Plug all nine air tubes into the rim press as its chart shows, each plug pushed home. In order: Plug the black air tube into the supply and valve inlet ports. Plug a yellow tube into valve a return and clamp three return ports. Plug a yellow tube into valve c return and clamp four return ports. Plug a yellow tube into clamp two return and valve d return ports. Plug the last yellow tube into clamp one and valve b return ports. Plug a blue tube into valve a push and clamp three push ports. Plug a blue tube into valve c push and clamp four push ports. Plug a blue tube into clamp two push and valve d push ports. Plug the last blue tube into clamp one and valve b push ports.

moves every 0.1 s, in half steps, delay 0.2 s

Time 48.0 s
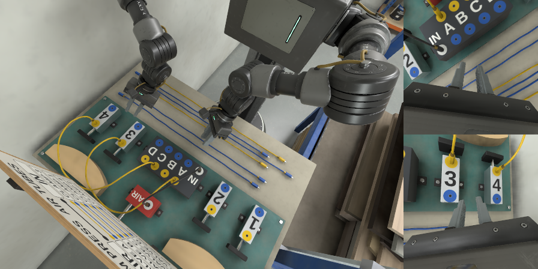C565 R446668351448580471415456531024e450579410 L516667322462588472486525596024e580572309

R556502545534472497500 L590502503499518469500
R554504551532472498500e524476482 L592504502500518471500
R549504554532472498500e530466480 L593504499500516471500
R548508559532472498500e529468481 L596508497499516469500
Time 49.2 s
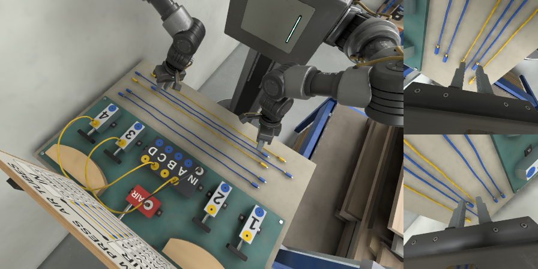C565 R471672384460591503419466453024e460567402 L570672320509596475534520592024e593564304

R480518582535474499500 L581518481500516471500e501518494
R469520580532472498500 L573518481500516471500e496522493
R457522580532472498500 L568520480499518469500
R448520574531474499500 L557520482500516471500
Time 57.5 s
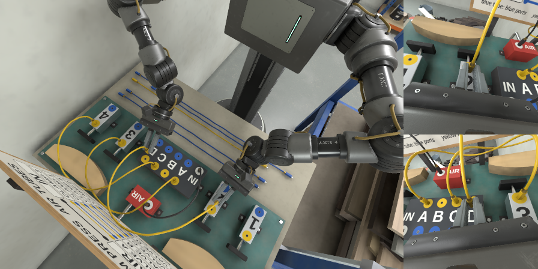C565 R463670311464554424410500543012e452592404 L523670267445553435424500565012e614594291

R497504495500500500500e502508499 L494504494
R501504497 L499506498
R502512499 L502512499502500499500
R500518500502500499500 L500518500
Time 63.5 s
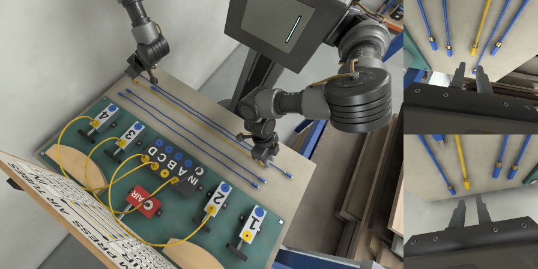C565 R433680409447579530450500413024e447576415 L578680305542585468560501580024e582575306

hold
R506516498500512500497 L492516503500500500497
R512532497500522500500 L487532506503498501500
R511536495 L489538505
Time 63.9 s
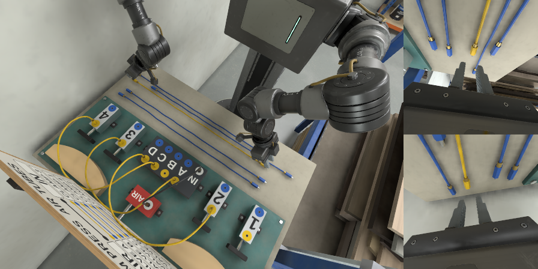C565 R433680409446579531450500413024e448577414 L578680305543585468560500580024e582576306

R504528495500508500500 L494530499
R502526499 L500526500
R501528502 L501526502498500501500
R501526502 L499524503
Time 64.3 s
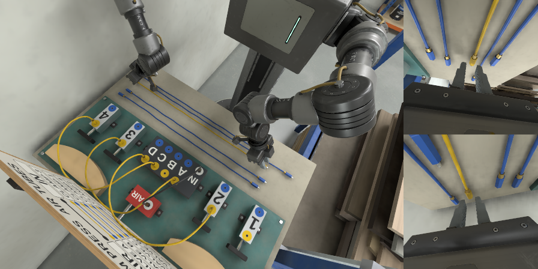C565 R434686408450579536442500419021e449582411 L577687306543585469559499581021e579581306

R500520500 L498520501
L499510498
hold
hold
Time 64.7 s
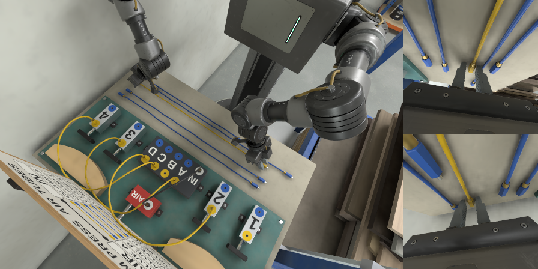C565 R434691409450579536442500419021e449586409 L577691306543585469559500581021e578585306

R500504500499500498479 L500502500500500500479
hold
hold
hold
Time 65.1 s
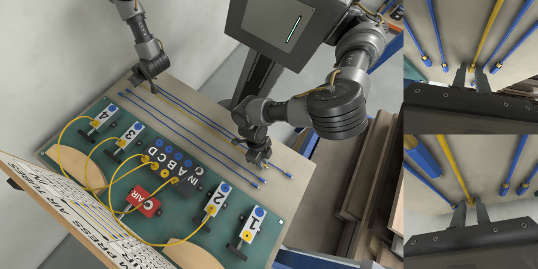C565 R435691409450579536442500419017e449586409 L577691306543585469559500581014e578585306

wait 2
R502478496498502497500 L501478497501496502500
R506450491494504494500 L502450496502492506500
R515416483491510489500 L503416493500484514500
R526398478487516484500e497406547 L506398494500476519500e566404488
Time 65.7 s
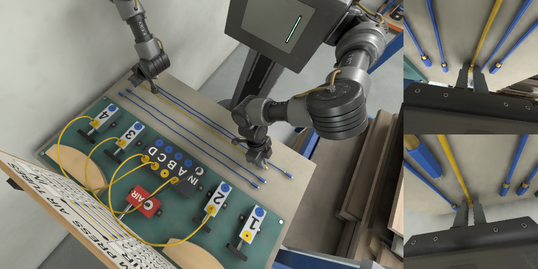C565 R435690408450579536442500419012e448586410 L577690306543585469558500581012e579584306

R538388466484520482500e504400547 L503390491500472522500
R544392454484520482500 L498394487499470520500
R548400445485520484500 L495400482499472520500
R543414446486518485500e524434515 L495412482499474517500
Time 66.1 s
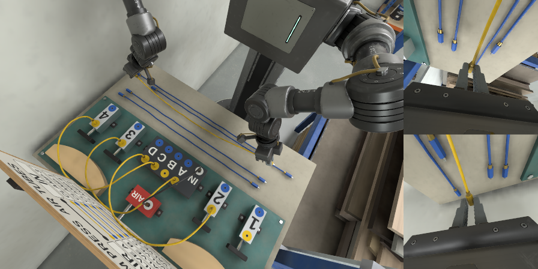C565 R439672404461586533435499424010e448569418 L577672305537590475547506588012e590568304

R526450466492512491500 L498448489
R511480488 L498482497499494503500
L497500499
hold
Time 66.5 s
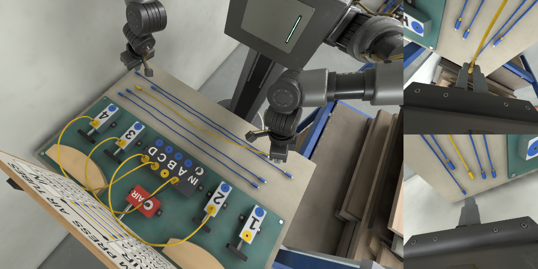C565 R447656394472592528426498432000e451556422 L576656302530593480531511595012e603555304

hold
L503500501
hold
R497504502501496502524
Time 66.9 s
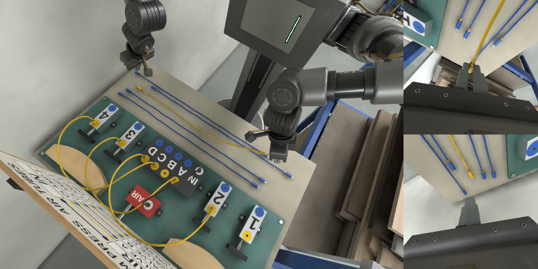C565 R447656394473592528426499433000e452556422 L576656302530593480530511595012e603555304

R487514506505488504500
R476538511507480507500
R468572516509474511500
R468592516510472512500
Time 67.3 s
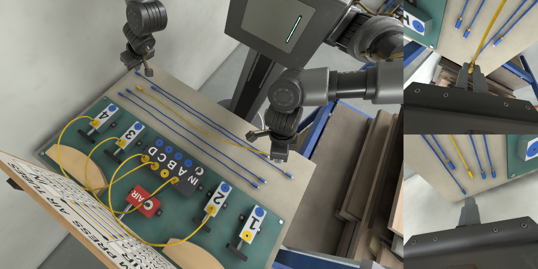C565 R446657395471591529428499431002e452557421 L576656302530593480530511595012e603555304

R474594512509474511500
R484576505508478509500
R493558504506484506500
R498536504503490505500
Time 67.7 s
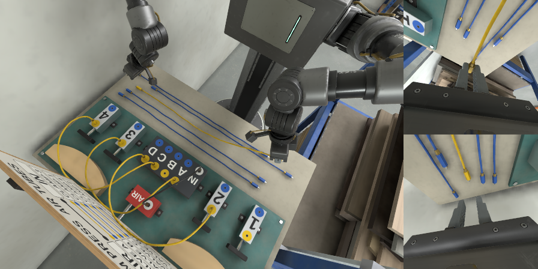C565 R440672398460587529441499419024e450568415 L576656302530593480530511595012e603555304

hold
R500504500
hold
hold
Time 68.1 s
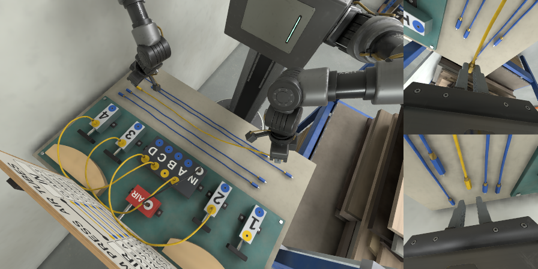C565 R439680398455585528448500415024e450575411 L576656302530593480530511595012e603555304

R507524493500502500497
R514548489500504500500e513536468
R512556490500504500500
R506542494 L499500498
R500526500
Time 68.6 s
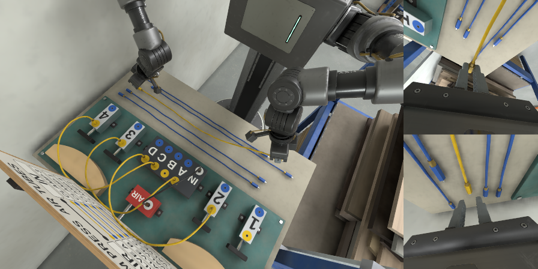C565 R440684397455585529446500416021e451578408 L576656302530593479530511595012e603555304

R501518502
hold
R500504500
hold
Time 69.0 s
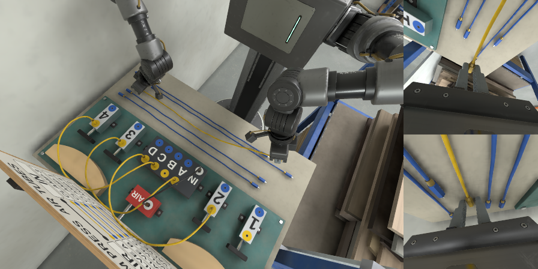C565 R441691397455585529446500416021e452583406 L576656302530593480530511595012e603555304

R500504500499500498479
hold
hold
hold
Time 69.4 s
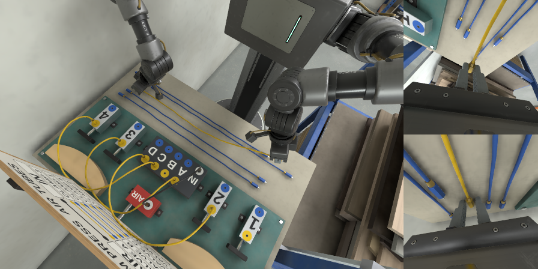C565 R441691397455585529446500416021e452583406 L576656302530593480530511595012e603555304

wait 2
R502480499498502497500 L503486498501498502500e508480509
R507452496496506493500 L507472493501494504500e520462516
R514416489491512489500 L512454490499486510500e540454514
R525398484487516484500 L517444489500480514500
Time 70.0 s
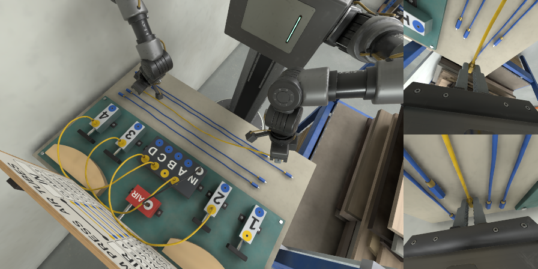C565 R441690396456585528445500416012e451583406 L576655302530593480530511595012e603555304

R534390471484520482500 L517440486498476516500
R543394463485520481500 L514444481498474516500
R544398454485520484500 L509446480498474516500
R547400451485520484500 L503446479498476516500
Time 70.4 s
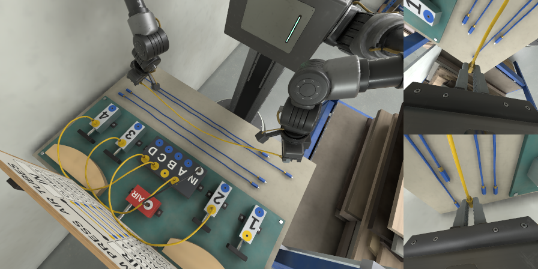C565 R444675394465590526439499421012e450568415 L578647300525595482520513597012e613546306

R548402450485522484500 L501446483497476514500
R549402451485522484500e521442522 L497446485495476515500
R548402450483522485500 L496446486494476513500
R547402448482522488500 L493446485493476514500
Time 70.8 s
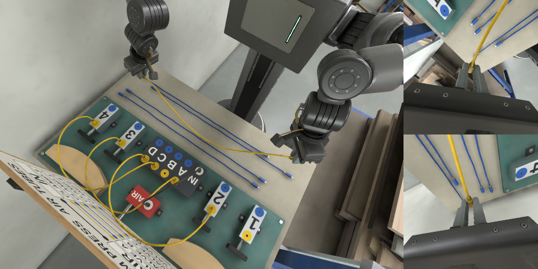C565 R454653384480596519427498431012e452556421 L580635295517597485500515599012e624542308

R548402445481522489500e535440518 L490448485491474515500e526478519
R548404442479524490500e539442515 L486448483490474518500e525478520
R547408433476524489500e534454509 L482450476489474519500
R542416422475526488500e526472500 L477452468489472519500
